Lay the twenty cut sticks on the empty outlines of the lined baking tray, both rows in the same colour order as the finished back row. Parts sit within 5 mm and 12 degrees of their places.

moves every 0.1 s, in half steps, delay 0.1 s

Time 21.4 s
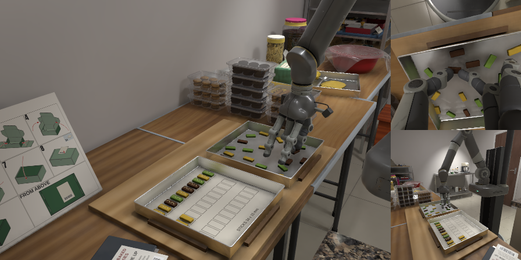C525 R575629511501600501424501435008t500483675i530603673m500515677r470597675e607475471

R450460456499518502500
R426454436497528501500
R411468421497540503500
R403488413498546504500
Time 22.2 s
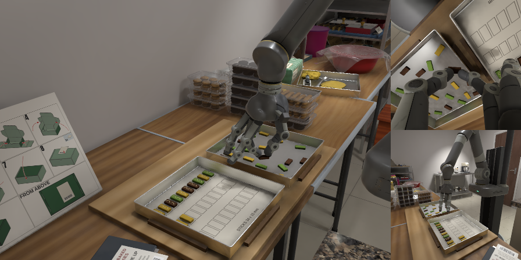C525 R542619482497600500402497481008t500483675i530603673m500514677r470594676e599472454

R400500410499554506500
R400502410499554506500
R400502410499552506500
R402504410501548507500
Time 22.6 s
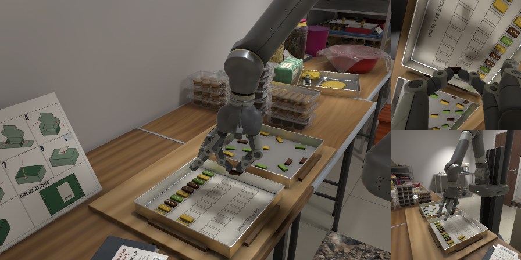C525 R520620462494600502403494522008t500483675i530603673m500514677r470594676e587476445

R410514416502542505500e443532437
R420528425500534504500
R441542445501522503500
R466550469501514503500
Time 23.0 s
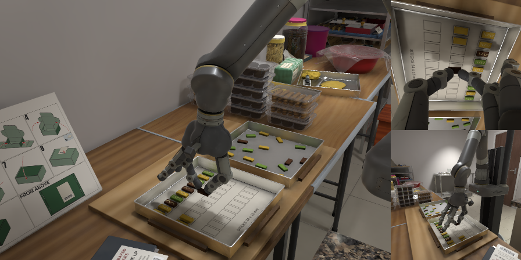C525 R500623443492600505415491552008t500483675i530603673m500514677r470594676e574483433

R486540487
R496526498
R501516503
R501512503
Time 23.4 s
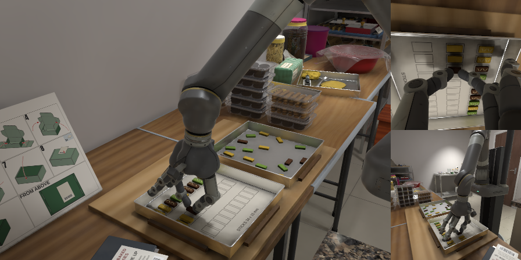C525 R495632439492599506419490557008t500483675i530603673m500514677r470594676e567489429

hold
hold
hold
Rt500503499i500504498m500496498r500503499
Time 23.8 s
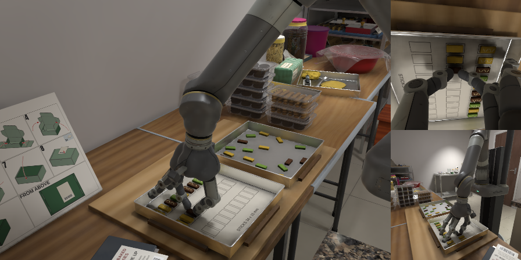C525 R495633439492599506418490557008t500483675i530603673m500514677r470594676e566490430

Rt500498500i500508495m500501500r500513493
R500496500t500493501i500515489m500507501r500520489
R504486502t500491501i500511491m500509501r500522486
R510460511m500508501r500519487
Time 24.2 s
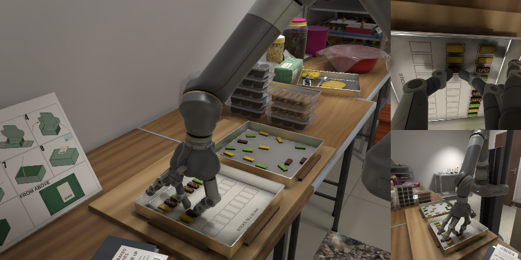C525 R495633439492599506418490557014t500480675i530613667m500517677r470609669e566490430

R522440525i500510491r500512490
R543442550499500497500i500509493
R565458571497502497500i500506495
R576476589495502496500i500502498
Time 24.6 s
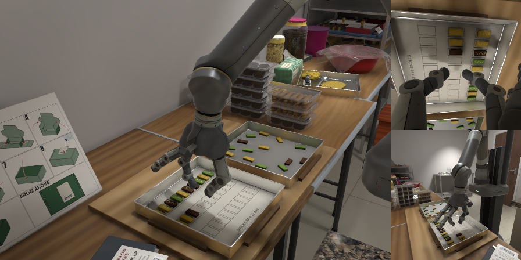C525 R502621447492600506418490557026t500474676i530624657m500523678r470624657e575483433

R586492597496500494500
R590500603497500492500
R590502603497502492500
R590506602496502494500
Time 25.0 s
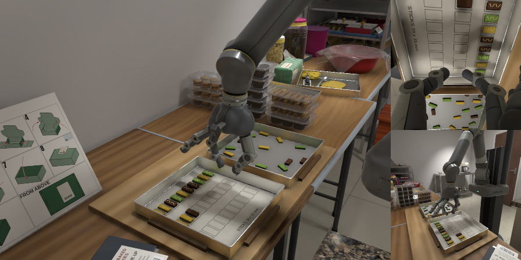C525 R521619469496600503419495558026t500474676i530624657m500523678r470624657e585477443

R589512601496500494500
R579524592498500495500
R570536579498502495500
R550534555
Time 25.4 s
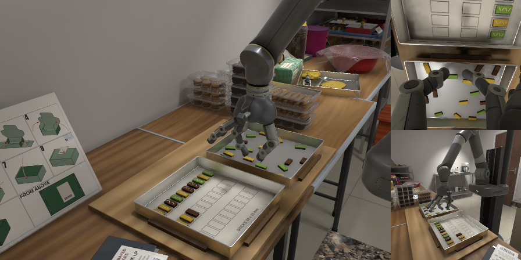C525 R540623489499600500419500558026t500474676i530624657m500523678r470624657e590476454

R531524534
R513510515
R503504503
R500500500
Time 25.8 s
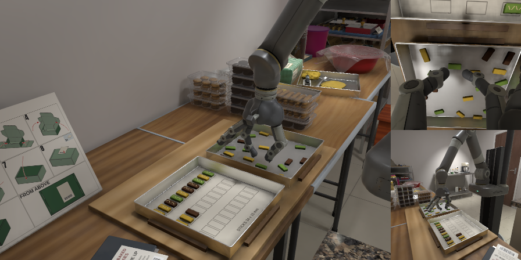C525 R546628496500600499419501559026t500474676i530624657m500523678r470624657e589478460

hold
hold
hold
R500518500t500505500m500495500
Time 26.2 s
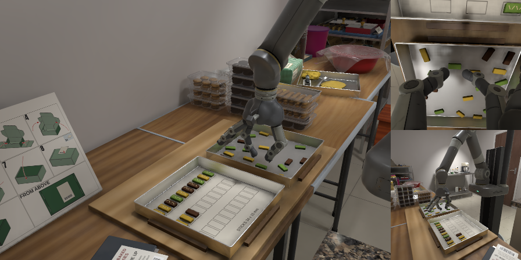C525 R546628496500600500419501559026t500474676i530624657m500523678r470624657e589478460

R502536501
R502534501t500505500
R500520500t500505500m500495500
R500506500500500500500t500501500m500499500
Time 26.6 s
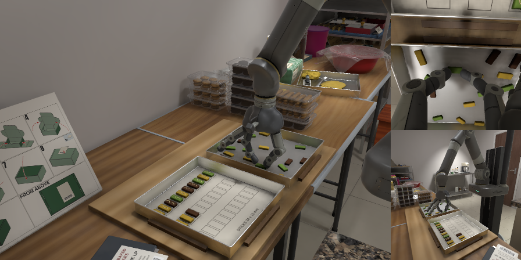C525 R546634496501600500419501559017t500479676i530624657m500519678r470624657e586480462

R500504500t500504499i500498502m500494498r500498502
Rt500506498i500495504m500491497r500495504
Ri500493506r500493506
Ri500492506r500492506
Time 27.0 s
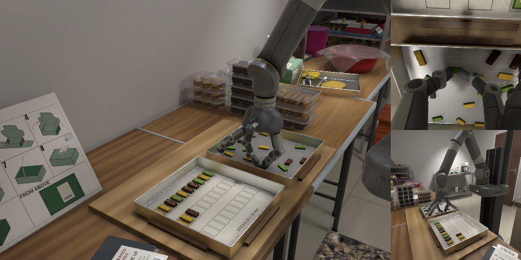C525 R546634496501600500419501559011t500482675i530621659m500516677r470622659e585481462

Ri500492506r500492506
R500498500i500492506r500492506
R500492500i500492505r500492505
R500480500i500492505r500492505
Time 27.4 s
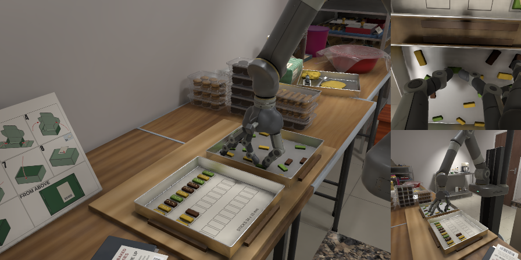C525 R546634496501600499419501559010t500482675i530612666m500515677r470612666e585481462

R500472500i500492505r500492505
R500480500i500493504r500493504
R500492500i500493504r500493504
Ri500493504r500493504
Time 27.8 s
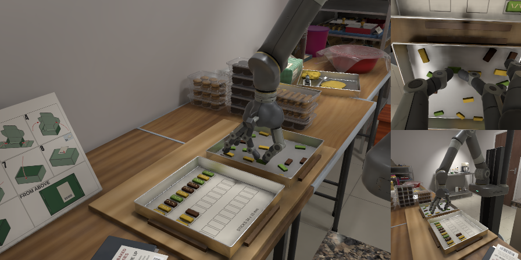C525 R546629496501600500419501559008t500483675i530603672m500514677r470603672e588479460

Ri500494503r500494503
R500498500i500494503r500494503
R499488497
R493474490
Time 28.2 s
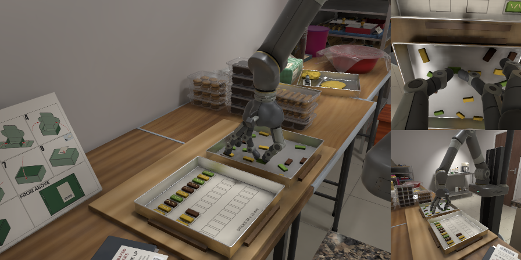C525 R546629496501600499419501559008t500483675i530596675m500514677r470596675e588478460

R475460472
R454454451501500503500
R433468429503500503500
R419486411503498503500
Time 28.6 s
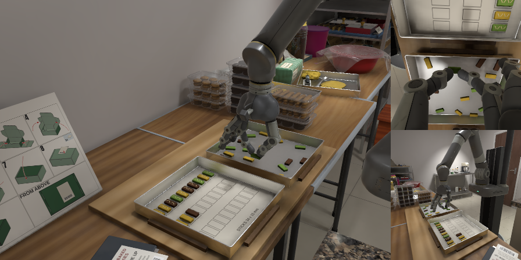C525 R539620488499600500419499559008t500483675i530595676m500514677r470595676e592475454

R411498401505498504500
R410500398504498506500
R410500398503500508500e463514451
R411504401503500508500
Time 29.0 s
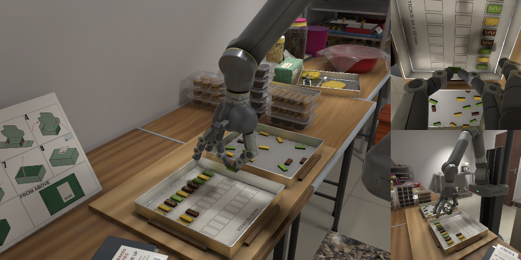C525 R519619467496600503419495558008t500483675i530595676m500514677r470595676e586476445

R417516406504498506500
R427530419502498505500
R446542443
R469548466
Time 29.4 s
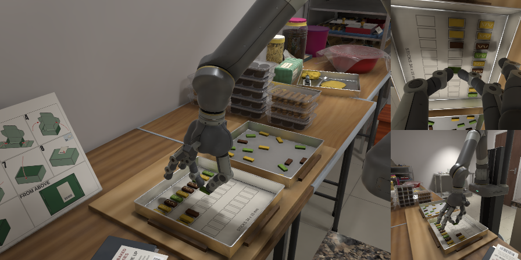C525 R502624447493600506418491557008t500483675i530595676m500514677r470595676e575482435

R487540485501500503500
R496526498
R501516503
R501512503
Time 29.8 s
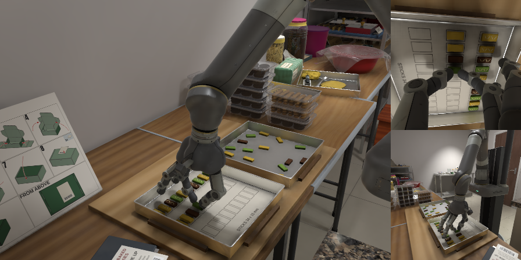C525 R499632444492599506419490557008t500483675i530595676m500514677r470595676e568488432

hold
hold
hold
R500500500t500503499
R500502500t500500499i500508496m500498499r500508496
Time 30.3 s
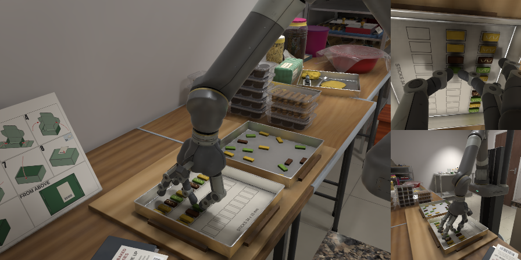C525 R499633445492599506419489557008t500483675i530595676m500514677r470595676e567488432

R500496500t500495500i500520489m500505500r500517491
R502484501500502500500t500492501i500522487m500509501r500523487
R507460510498516499500t500492501i500520487m500510501r500517489
R514442522498534499500i500514489r500514489
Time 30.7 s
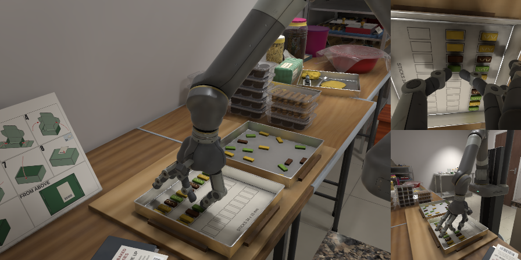C525 R499631445492599506420490559018t500478675i530614666m500519677r470614666e568488432

R529442543498560499500r500505495
R542456563497584497500r500504496
R556476586497592497500i500504496
R565494604496594498500
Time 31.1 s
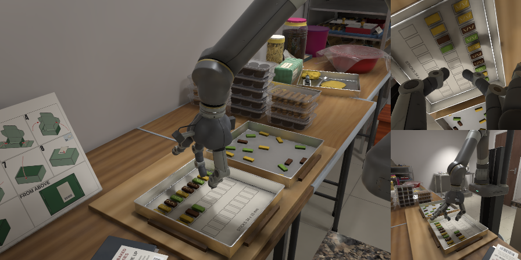C525 R506620456496600507459492591026t500474676i530621660m500524678r470616664e576482431

R575500612496596498500r500505496
R576500615496596498500r500506495
R577500613496594500500
R578502614497594501500r500505496
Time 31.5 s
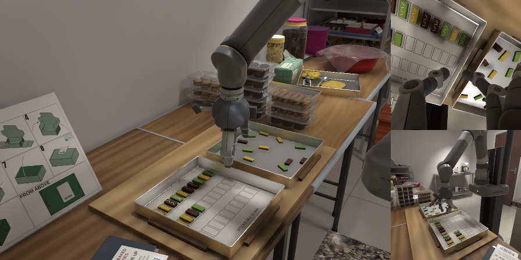C525 R523619480501600505530495595026t500474676i530622660m500524678r470618663e579480436

R578500614497594501500r500505496
R575500612497594501500r500505496
R576506610499594502500r500504496
R572512604501594503500
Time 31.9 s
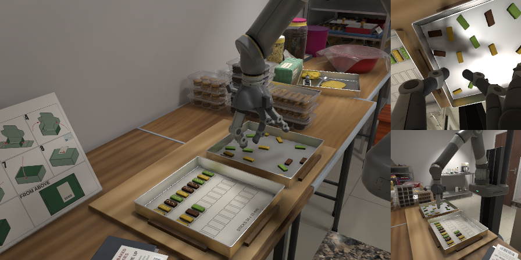C525 R540620505502600500586498550026t500474676i530622660m500524678r470623659e578481445

R561524589501592503500r500503497
R550536570501588503500r500503497
R533534548501568503500
R519522526502544501500
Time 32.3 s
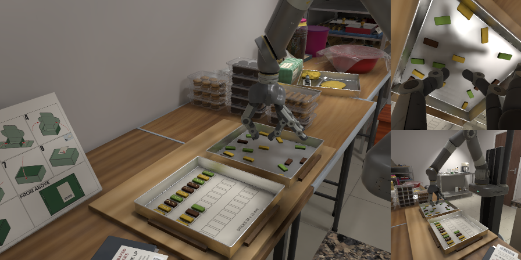C525 R553626523500600499599500484026t500474676i530622660m500524678r470621660e572487454

R510510511502522501500
Rr500503497
hold
hold
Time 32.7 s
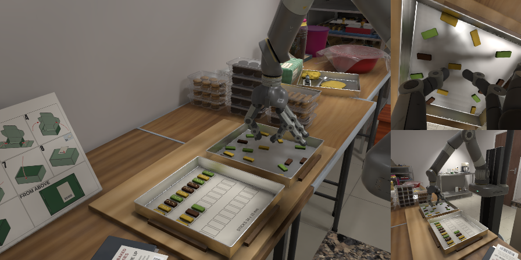C525 R554628525499600500595501469026t500474676i530622660m500524678r470620661e569490456

Rr500503497
R500502500t500504500i500503497m500497500r500505495
R500518500t500505500m500496500r500506495
R500534500m500496500
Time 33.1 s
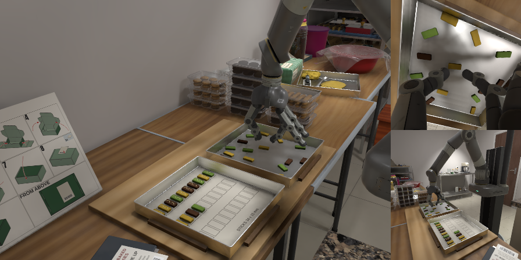C525 R554628525499600500595501470024t500476676i530622660m500523678r470619662e569490456

R500532500t500505500m500496500
R501518498t500505500m500496500
R501508498m500496500
Rt500501500m500499500
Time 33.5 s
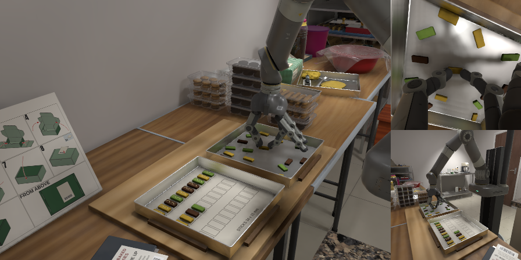C525 R554634525499600500595501470014t500482675i530621660m500518678r470624658e567493458

Rt500503499i500502498m500495498r500499501
Rt500505498i500497502m500491497r500494505
Ri500493505r500490508
R500502500i500493506
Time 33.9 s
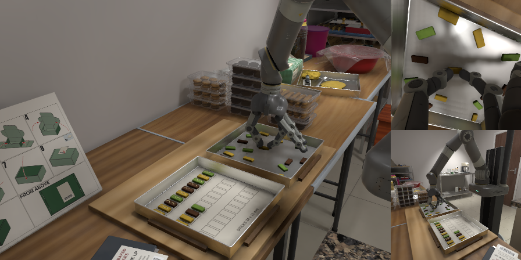C525 R554634525499600500595501470011t500483675i530617664m500517677r470621660e567493458

R500498500i500496503r500492506
R500492500i500498501r500492505
R500480500m500494498r500492505
R500472500i500497502r500492505
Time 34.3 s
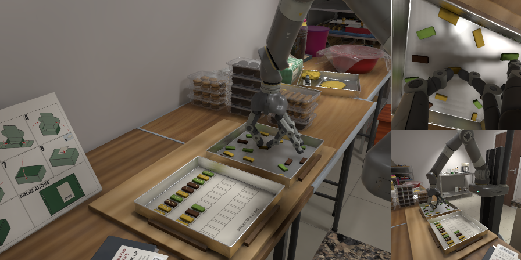C525 R554633525499600500595501470009t500483675i530609669m500515677r470610668e567492458

R500480500i500495503r500492505
R502492501i500494503r500492505
hold
Ri500496502r500496502
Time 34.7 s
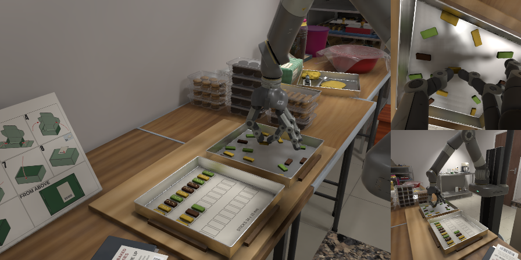C525 R554629525499600500595501470008t500483675i530604672m500515677r470601674e569490456

R499498497501498498500i500495503
R493488490499484497500
R487472481498466499500
R474452464501440498500i500499500r500499500
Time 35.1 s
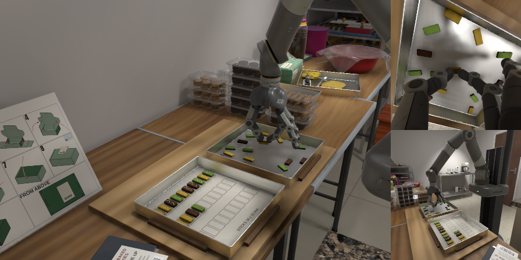C525 R553627524500600500598500478008t500483675i530599675m500515677r470598675e569490455

R461442445502418496500
R446452424500406496500r500498500
R436472408500404496500i500498501r500497501
R429488398502406496500
